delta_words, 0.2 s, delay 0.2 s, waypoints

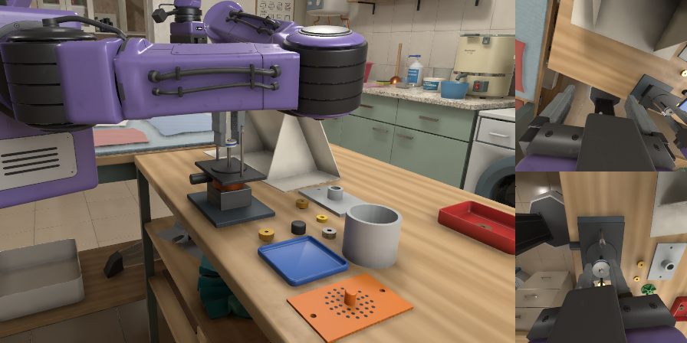R -54 177 756, 0 100 1, 78 0 63, 31. L -172 69 1006, 0 100 0, 68 0 -74, 94. Base. Camera 328, 1 31 95, 100 -2 0

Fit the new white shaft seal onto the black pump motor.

R down 4 tipaway 0 close 30 L right 1 away 1 tipaway 0 B500500500
